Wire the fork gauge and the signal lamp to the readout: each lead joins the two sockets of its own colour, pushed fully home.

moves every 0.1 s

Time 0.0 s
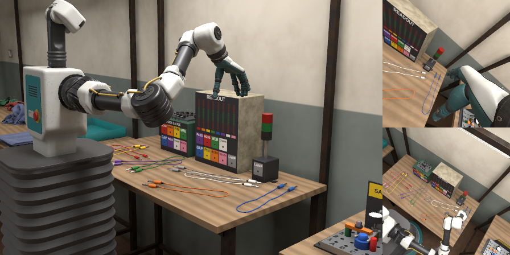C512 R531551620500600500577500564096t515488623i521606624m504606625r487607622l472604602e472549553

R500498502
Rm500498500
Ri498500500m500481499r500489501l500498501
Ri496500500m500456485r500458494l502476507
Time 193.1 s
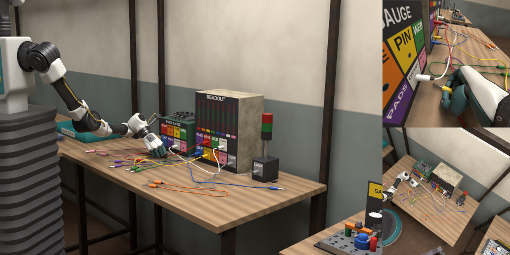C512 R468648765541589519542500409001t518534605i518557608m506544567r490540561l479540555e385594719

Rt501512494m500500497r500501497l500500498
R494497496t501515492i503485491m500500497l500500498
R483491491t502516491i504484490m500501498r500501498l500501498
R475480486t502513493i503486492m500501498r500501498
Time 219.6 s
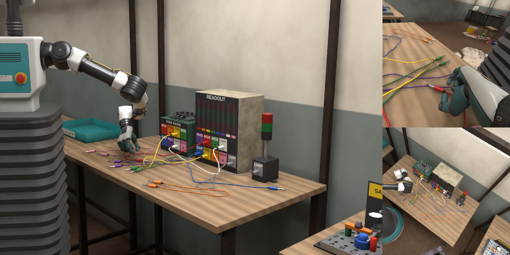C512 R435637747543589486470500405013t517527607i517567608m506543574r490540566l479539560e437558716

R497496502
hold
hold
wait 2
R499499502
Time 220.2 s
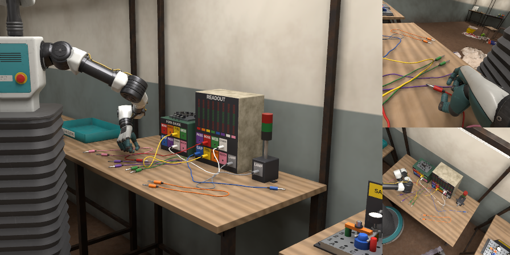C512 R435637747543589486470500405013t517527607i517567608m506543574r490540566l479539560e437558716

hold
hold
hold
R504506496
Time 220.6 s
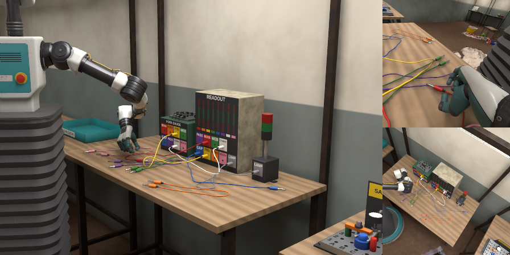C512 R435638747543589486470500405013t517527607i517567608m506543574r490540566l479539560e437558716

R509514492
R511519490
R510520491
R506516494
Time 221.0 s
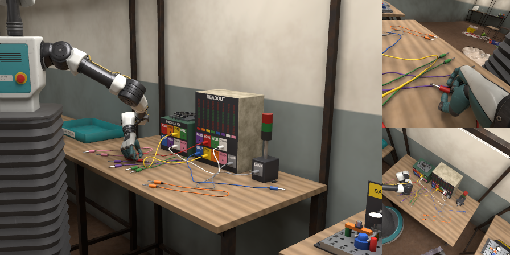C512 R439646743543589486470500405013t517527607i517567608m506543574r490540566l479539560e436561714

R502511498
R499505500
hold
R499500501500499500500
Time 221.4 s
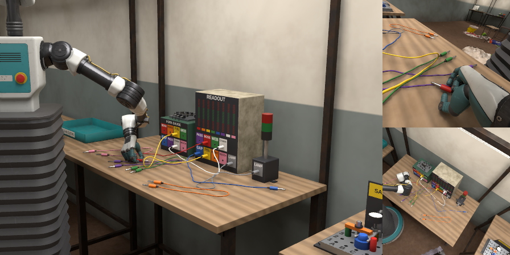C512 R440648743543589486470500405013t518527606i517567608m506543574r490540566l479539560e434564713

Rm500501500
hold
Rt500504500i501495500
hold
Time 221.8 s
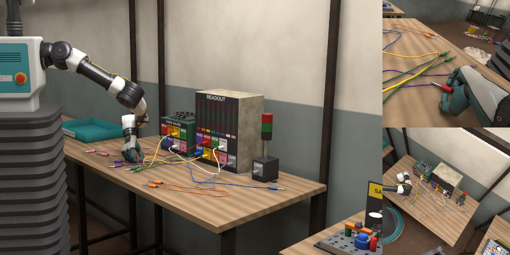C512 R440648743543589486471500404011t518529606i518565608m506544574r490540566l479539560e434564713

R498500501t500504500i501495500
Ri500495500
Rt499502500i500495500
Rt499502500i500495500
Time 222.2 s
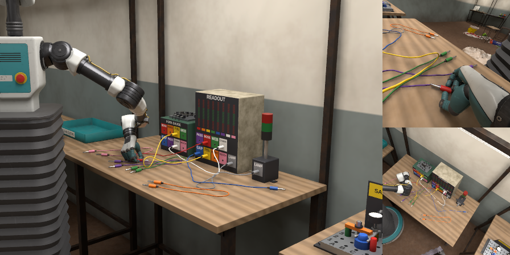C512 R440648743543589486471500404005t518532606i518560608m506544574r490540566l479539560e434564713

Rt499503500i500495500
Rt500498500i501495500
Ri501495500
R499500502t500503499i501497498
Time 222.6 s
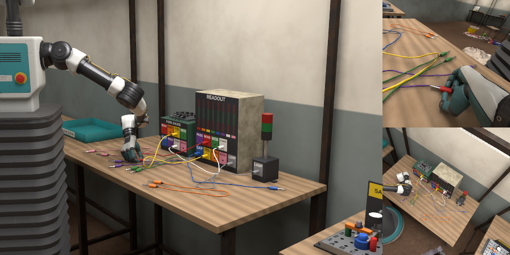C512 R439648743543589486471499404005t518530606i519557608m506544574r490540566l479539560e434564713

Rt500509497i501494496m500500498r500501498l500500498
Rt501514494i502490493m500500497r500500497l501500497
Rt501513494i502488493m500500497r500500497
Rm500500497r500500497l501501497
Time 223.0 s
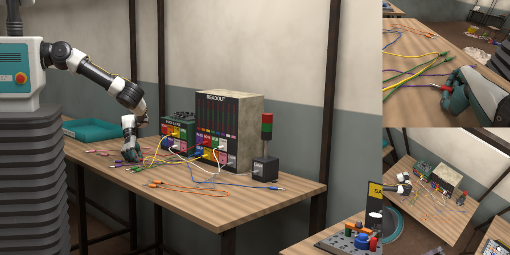C512 R440648743543589486471500404001t518534605i519558608m506544571r490540563l479539557e434564713

R499496501t501514493i502486491m500500497r500500497
R499485502t502515492i503484490m500500497r500500497l500500498
R499472505501497499500t501513494i503486492m500500497r500500497l500500498
R501464515501486499500t500509497i502490495m500500497l500500498
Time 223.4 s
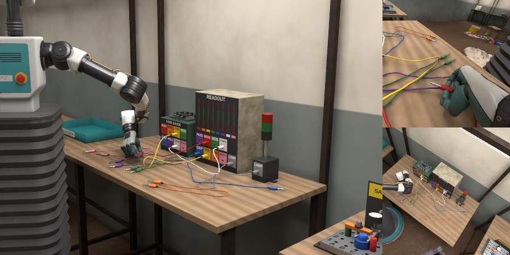C512 R440641745544589489475501403001t518535605i518558608m507544567r490540559l479540554e437558714

R503463526501476500500t500506498i502491496m500500497r500501497l500501498
R505470535501469499500t500507497m500500497l500501498
R506476538500466498500
R506479539500465498500t501509496i502489493m500501498r499501499l500501499
